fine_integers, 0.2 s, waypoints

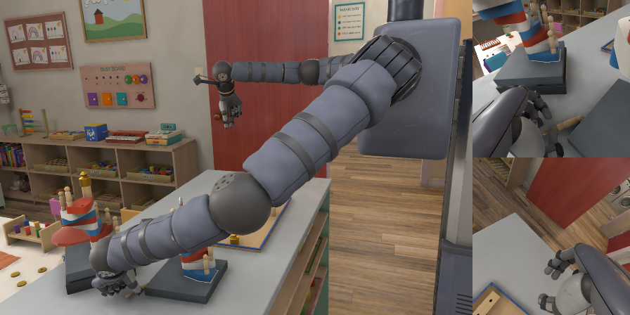R 675 -326 284, -3 9 -100, 26 -96 -10, 30, tips 15 25 125, 24 70 125, 6 69 125, -10 41 65, -22 39 59. L 588 353 15, -11 -41 -91, -97 25 0, 8, tips 18 -30 106, 18 -64 108, 6 -44 74, -10 -40 66, -21 -39 60. Base. Camera -8 925 541, 45 -86 -26, -89 -45 -5
67502,-32572,28378,-30209,-3969,218,3002,1472,2451,12460,2358,6964,12507,616,6942,12542,-987,4058,6545,-2166,3913,5945,58811,35346,1520,16940,-21945,3773,838,1781,-3031,10605,1783,-6385,10832,616,-4352,7418,-990,-4015,6624,-2129,-3914,5965,0,0,0

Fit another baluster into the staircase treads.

67487,-32584,28377,-30209,-3970,217,3032,1487,2454,12380,2360,6966,12512,614,6999,12476,-992,4086,6504,-2103,3926,5863,58770,35367,256,16953,-21941,3772,842,1785,-3026,10606,1765,-6308,10818,610,-4363,7462,-1009,-4037,6562,-2061,-3869,5978,9,0,0
